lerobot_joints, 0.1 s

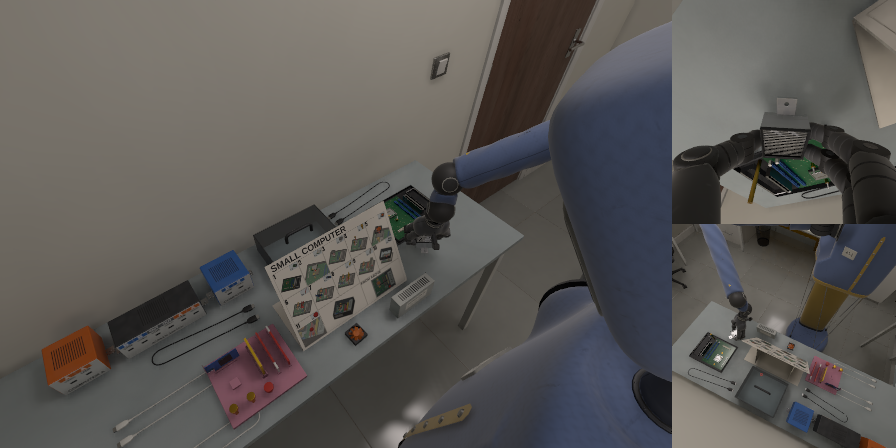R joints 83 73 -119 118 -56 -41 79, 578 -557 76, 28 -27 -92, 66 75 -2, 50, tips 0 -36 176, 15 36 178, -15 36 178. Torso joints 851. Base. Camera 135 196 1065, 52 -42 -74, -65 -76 -3
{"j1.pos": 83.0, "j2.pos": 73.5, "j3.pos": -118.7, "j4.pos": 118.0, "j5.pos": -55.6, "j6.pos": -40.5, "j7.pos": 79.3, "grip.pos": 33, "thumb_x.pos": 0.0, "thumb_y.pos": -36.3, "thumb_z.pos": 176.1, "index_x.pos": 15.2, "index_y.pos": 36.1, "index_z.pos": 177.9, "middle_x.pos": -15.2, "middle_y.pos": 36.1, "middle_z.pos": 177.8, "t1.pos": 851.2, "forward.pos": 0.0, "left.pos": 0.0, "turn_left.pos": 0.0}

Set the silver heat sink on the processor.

{"j1.pos": 84.2, "j2.pos": 74.3, "j3.pos": -118.1, "j4.pos": 114.9, "j5.pos": -50.6, "j6.pos": -36.3, "j7.pos": 65.4, "grip.pos": 23, "thumb_x.pos": 0.0, "thumb_y.pos": -12.2, "thumb_z.pos": 169.0, "index_x.pos": 15.2, "index_y.pos": 15.5, "index_z.pos": 172.9, "middle_x.pos": -15.2, "middle_y.pos": 16.6, "middle_z.pos": 172.8, "t1.pos": 850.6, "forward.pos": 0.0, "left.pos": 0.0, "turn_left.pos": 0.0}
